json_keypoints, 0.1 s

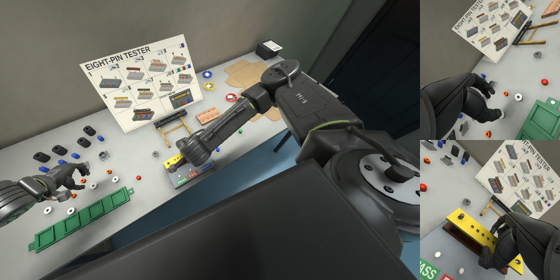R 396 -40 873, -3 1 -100, 99 14 -3, 17, tips 14 19 91, 15 58 92, 5 38 53, -8 36 47, -18 35 43. L 414 296 937, 0 0 -100, -98 20 0, 30, tips 13 -18 105, 20 -61 106, 6 -60 106, -8 -33 55, -18 -33 50. Base. Camera 115 -26 1434, 47 -21 -86, -40 -92 0
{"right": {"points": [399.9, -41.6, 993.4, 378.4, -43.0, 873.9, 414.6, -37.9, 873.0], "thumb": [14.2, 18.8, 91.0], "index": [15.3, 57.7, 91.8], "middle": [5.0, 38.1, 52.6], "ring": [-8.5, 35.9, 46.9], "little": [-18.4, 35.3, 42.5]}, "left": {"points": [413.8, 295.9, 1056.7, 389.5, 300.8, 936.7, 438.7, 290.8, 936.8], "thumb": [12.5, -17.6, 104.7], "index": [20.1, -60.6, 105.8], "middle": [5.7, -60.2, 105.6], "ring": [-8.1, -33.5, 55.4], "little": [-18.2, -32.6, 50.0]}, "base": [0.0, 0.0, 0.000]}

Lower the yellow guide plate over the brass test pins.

{"right": {"points": [400.4, -41.9, 981.9, 386.4, -42.1, 862.2, 407.6, -39.1, 861.6], "thumb": [14.7, 27.6, 87.2], "index": [16.7, 46.5, 86.8], "middle": [5.0, 38.1, 52.5], "ring": [-8.6, 35.6, 46.6], "little": [-18.1, 35.3, 42.4]}, "left": {"points": [413.8, 296.0, 1056.7, 389.4, 300.9, 936.6, 438.8, 290.9, 936.8], "thumb": [12.7, -17.4, 104.7], "index": [20.2, -61.3, 105.8], "middle": [5.7, -60.1, 105.8], "ring": [-8.1, -33.4, 54.9], "little": [-17.3, -32.7, 49.5]}}
